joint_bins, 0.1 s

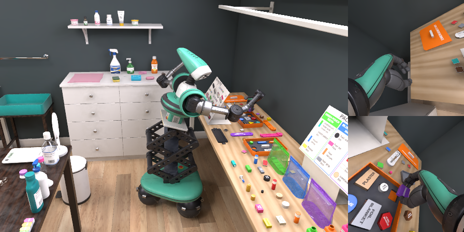R joints 92 13 -62 62 97 -69 -55, 635 70 77, 13 17 -98, -6 99 16, 31, tips 15 24 124, 23 70 125, 6 70 125, -10 43 56, -22 42 51. L joints 129 128 -73 119 87 -91 11, 299 564 205, 1 0 -100, -92 -39 -1, 22, tips 15 -29 125, 24 -65 126, 7 -66 125, -10 -40 66, -21 -39 59. Torso joints 129. Base. Camera -271 -1919 953, 12 90 -42, 99 -12 2

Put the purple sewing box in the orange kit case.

128 128 128 128 128 128 128 44 128 128 128 128 128 128 128 128 128 128 128 128 128 128 128 128 128 128 128 128 128 128 59 128 128 128 128 128 128 128 128 128 128 128 128 128 128 128 128 128 128 128
